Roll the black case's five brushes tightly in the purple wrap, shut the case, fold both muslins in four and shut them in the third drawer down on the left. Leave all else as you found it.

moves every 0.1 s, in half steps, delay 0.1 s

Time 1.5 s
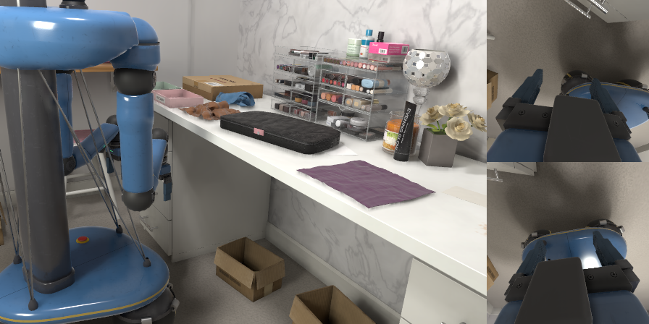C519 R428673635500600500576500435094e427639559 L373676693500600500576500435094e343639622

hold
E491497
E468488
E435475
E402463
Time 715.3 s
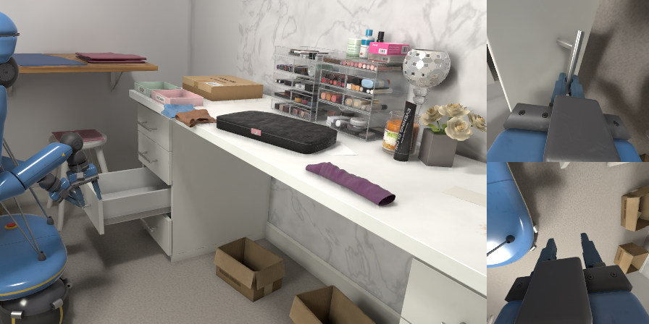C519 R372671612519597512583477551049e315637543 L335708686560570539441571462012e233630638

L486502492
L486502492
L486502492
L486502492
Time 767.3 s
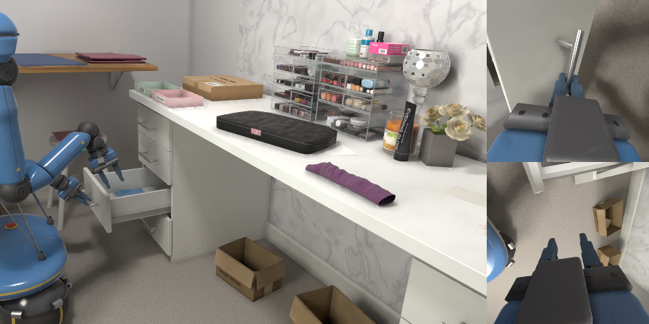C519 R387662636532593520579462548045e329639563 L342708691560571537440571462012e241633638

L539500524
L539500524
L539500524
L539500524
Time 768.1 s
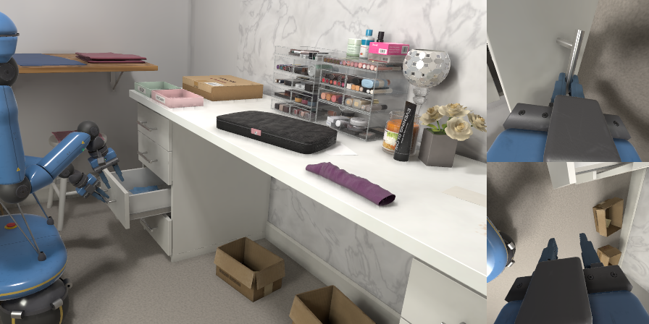C519 R387662636532593520579462548045e329639563 L359708701560571537440571462012e257638645

L537500523
L537500523
L536500522
L536500522
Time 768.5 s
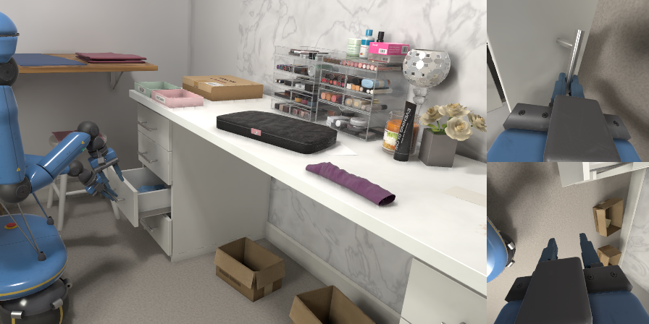C519 R387662636532593520579462548045e329639563 L367708706560571537440571462012e265639649

L537500523
L537500523
L536500522
L536500522
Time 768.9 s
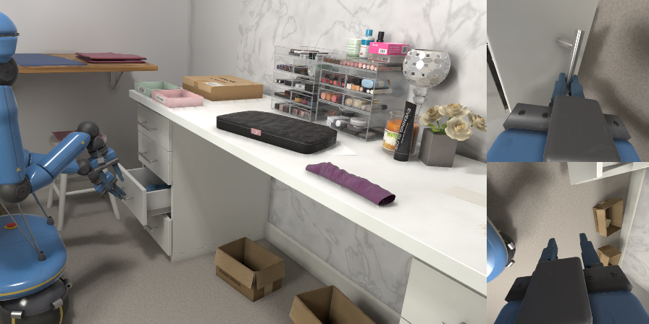C519 R387662636532593520579462548045e329639563 L375708711560571537440571462012e273639654

L537500523
L537500523
L536500522
L536500522
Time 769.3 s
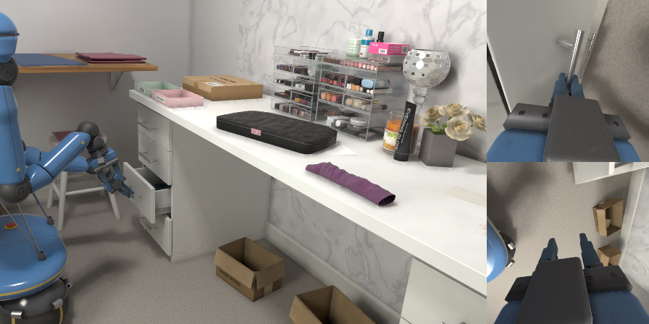C519 R387662636532593520579462548045e329639563 L383708716560571537440571462012e282639658

L536500522
L532500520
L527500517
L520500513
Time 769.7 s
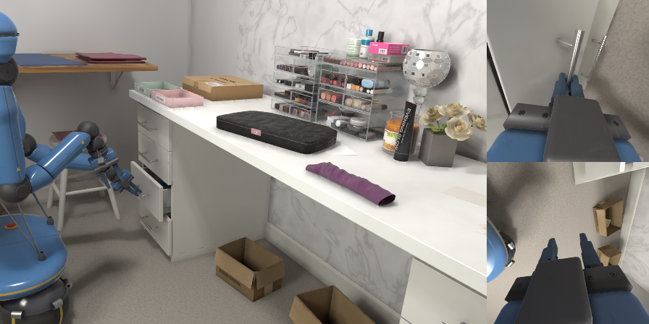C519 R387662636532593520579462548045e329639563 L391708721561571537440571462012e291637663

L515500510
L511500505
hold
hold
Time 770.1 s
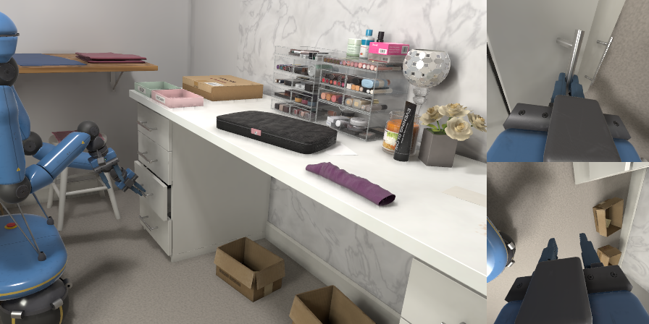C519 R387662636532593520579462548045e329639563 L394708723560571537440571462012e294635665

L502500501
hold
L503500502
L508500503
L510500504
L511500505
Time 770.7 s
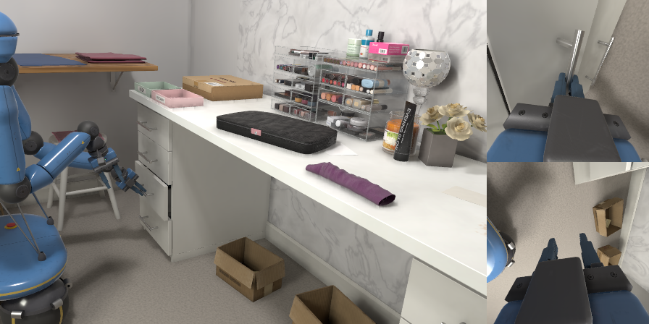C519 R387662636532593520579462548045e329639563 L395708724560571537440571462012e295635666

L508500505
L507500504
L506500501
L506500501
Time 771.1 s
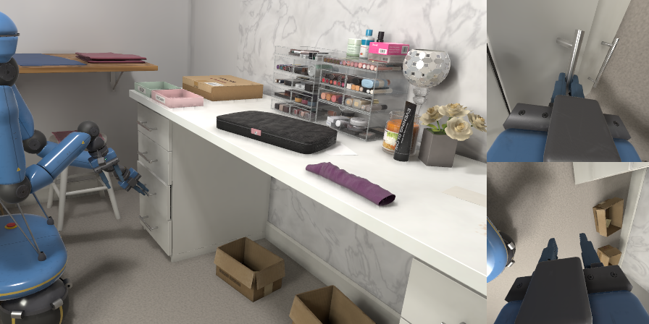C519 R387662636532593519579463548045e329639563 L397708725560570537440571463012e298634667

L503500499
L499500497
L499500497
L501500498
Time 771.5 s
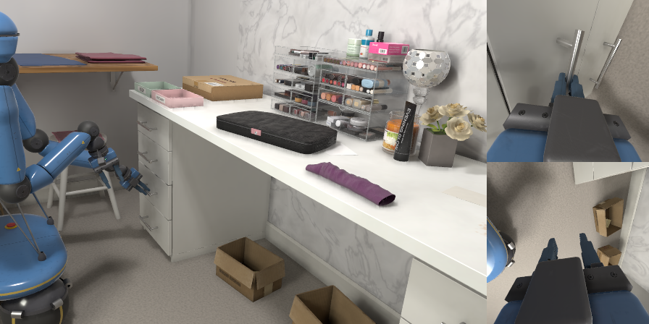C519 R387662636532593520579463548045e329639563 L399708726561570537440571463012e300633668

L503500499
L504500500
L504500500
L506500501
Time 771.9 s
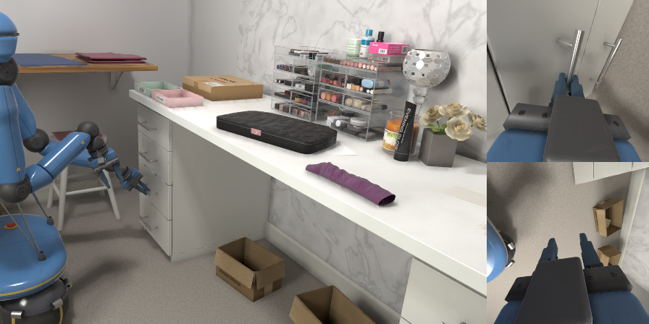C519 R387662636532593520579462548045e329639563 L399708726560571537440571462012e300633669

hold
L508500505
hold
L500500500
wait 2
L503500499
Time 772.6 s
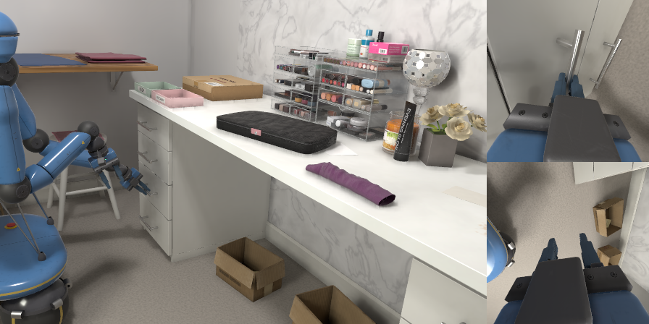C519 R387662636532593519579463548045e329639563 L399708726560571537440571462012e300633669

hold
hold
L500500500500500500500
hold
hold
hold
L500500500500500500524
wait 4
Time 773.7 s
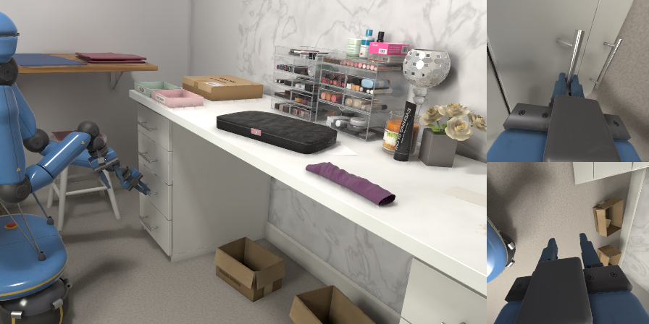C519 R387662636532593520579463548045e329639563 L399708726560571537440571462013e300633669

hold
hold
hold
L486482492502502501504
L472464480502504501500
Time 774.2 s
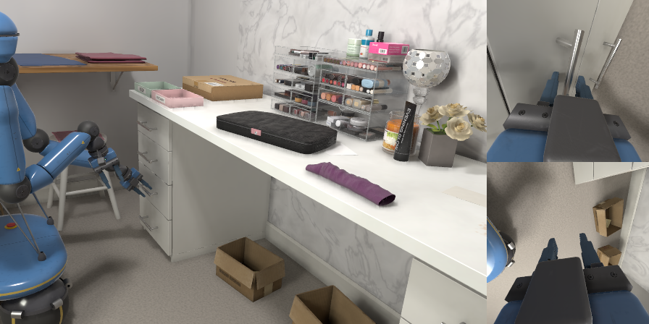C519 R387662636532593520579463548045e329639563 L399708726560571537440571462036e300633669

L465460476
L466460479502502501514
L462462478500500504500
L457462478496500507500
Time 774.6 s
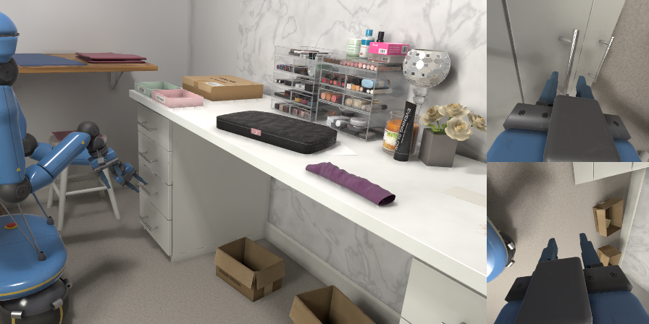C519 R387662636532593520579463548045e329639563 L392700722560571537439570464046e289637662

L455462477494500510500
L455462477494500510500
L457462478494500510500
L457462478494500510500
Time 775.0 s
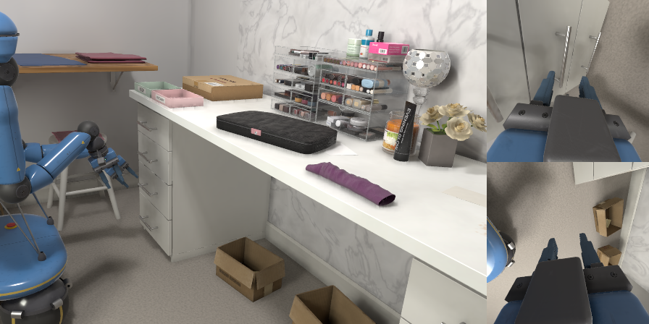C519 R387662636532593520579463548045e329639563 L382691717555576534434565462050e280639657

L455462477494500510500
L455462477494500510500
L455462477494500510500
L455464477494500510500
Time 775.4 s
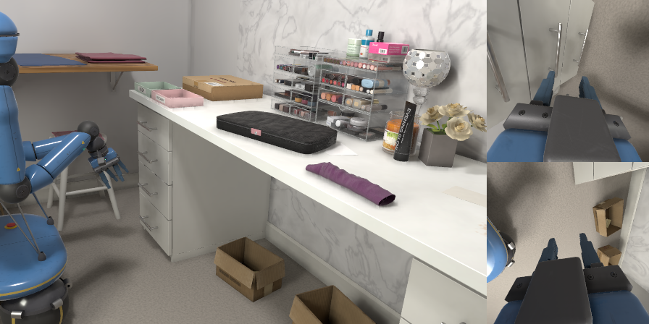C519 R387662636532593520579463548045e329639563 L372682711549582530429558459050e274639654

L455462477494500510500
L455462477494500510500
L457462478494500510500
L455462477494500510500
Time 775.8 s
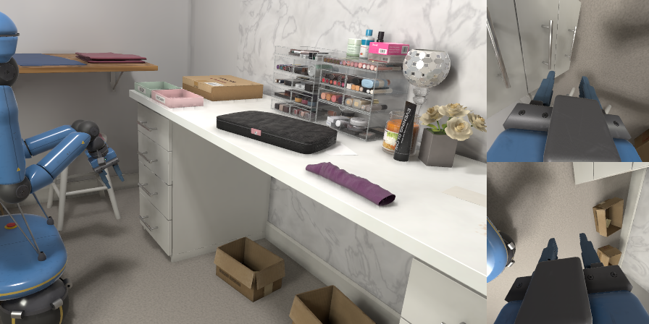C519 R387662636532593520579463548045e329639563 L362674706543587526425550456050e269639651

L457462475494500510500
L460464477494500510500
L475478487496500507500
hold
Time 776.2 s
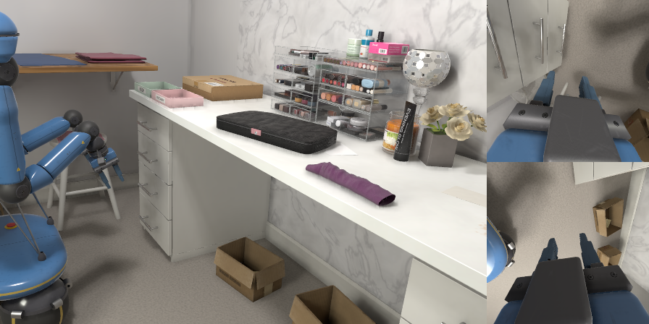C519 R387662636532593520579462548045e329639563 L352665701536591522422542454050e266639649

hold
hold
hold
hold
E491495
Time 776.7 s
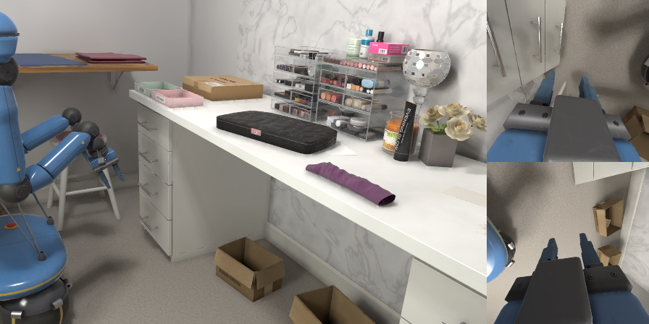C519 R387662636532593520579463548045e329639563 L351665700535591521421541454050e266639649

E468481
E436463
E407447
E393439
